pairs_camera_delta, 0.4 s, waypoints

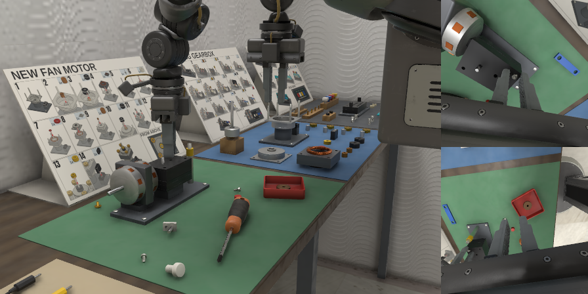R 115 -107 949, 1 96 27, 92 10 -39, 18. L -107 6 939, 1 96 27, 8 -27 96, 17. Base. Camera 345, -1 -96 -26

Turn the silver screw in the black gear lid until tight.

R: position x=+0 y=+0 z=+0 | L: position x=+0 y=+0 z=+1 rotation rx=-0.1 ry=-19.4 rz=-5.3 grip=-3 | base forward=+0 left=+0 turn_left=+0.0
